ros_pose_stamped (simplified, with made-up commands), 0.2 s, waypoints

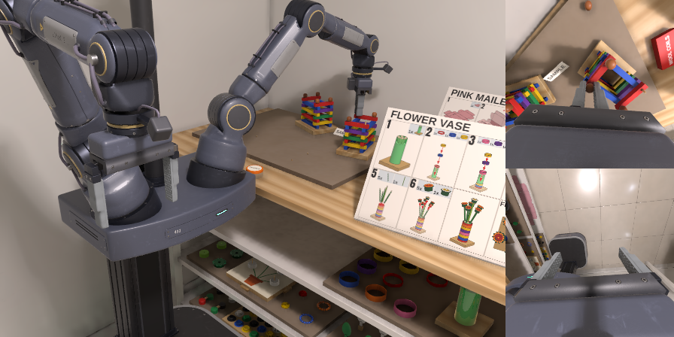R 428 -317 1089, 0 0 -100, 0 -100 0, 110. L 130 724 962, 0 0 -100, 73 -68 0, 14. Base. Camera 1011 -648 1426, -66 64 -39, 70 71 0
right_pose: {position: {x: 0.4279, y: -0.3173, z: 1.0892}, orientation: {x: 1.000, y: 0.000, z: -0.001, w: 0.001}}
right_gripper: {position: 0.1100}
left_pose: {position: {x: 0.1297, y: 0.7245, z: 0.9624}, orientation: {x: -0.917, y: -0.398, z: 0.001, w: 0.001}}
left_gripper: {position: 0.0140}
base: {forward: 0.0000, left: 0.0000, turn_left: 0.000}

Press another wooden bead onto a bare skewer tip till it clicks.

right_pose: {position: {x: 0.4279, y: -0.3174, z: 1.0888}, orientation: {x: 1.000, y: 0.000, z: -0.001, w: 0.000}}
left_pose: {position: {x: 0.1295, y: 0.7252, z: 0.9605}, orientation: {x: -0.918, y: -0.398, z: -0.002, w: 0.001}}
left_gripper: {position: 0.0293}
base: {forward: -0.0003, left: -0.0001, turn_left: 0.000}
